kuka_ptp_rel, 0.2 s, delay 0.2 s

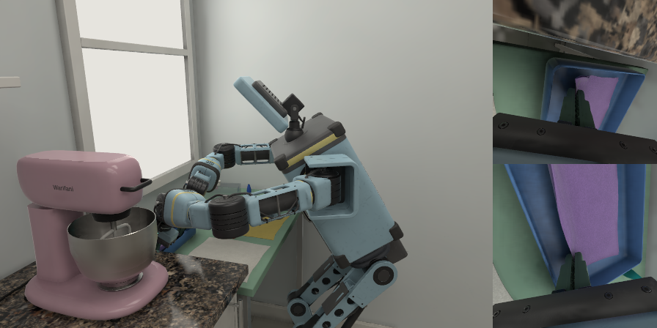R joints 120 6 -100 86 66 -85 13, 572 5 28, 40 -15 -91, 85 -31 42, 3. L joints 119 38 -97 92 73 -61 128, 637 177 28, 40 -15 -91, 85 -31 42, 3. Torso joints 363. Base. Camera 292 1292 609, 1 -97 -24, -100 0 -3

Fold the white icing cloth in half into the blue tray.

R: PTP_REL {A1 0.04, A2 -0.09, A3 0.07, A4 0.09, A5 0.04, A6 -0.14, A7 0.12}
R: GRIP(16.6)
L: PTP_REL {A1 0.02, A2 0.24, A3 0.02, A4 0.40, A5 -0.09, A6 -0.09, A7 0.16}
L: GRIP(16.6)
